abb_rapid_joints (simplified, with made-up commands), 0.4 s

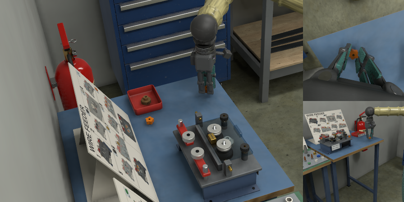R joints 134 72 55 113 -75 -92 -93, 621 -444 46, -1 0 -100, 76 65 0, 23. Torso joints 445. Camera 1401 610 1009, -37 -70 -61, -84 54 -11
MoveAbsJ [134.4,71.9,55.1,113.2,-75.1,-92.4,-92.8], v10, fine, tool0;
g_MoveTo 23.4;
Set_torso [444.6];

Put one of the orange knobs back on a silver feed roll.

MoveAbsJ [132.5,60.1,60.0,107.6,-68.7,-91.8,-112.2], v300, fine, tool0;
g_MoveTo 0.8;
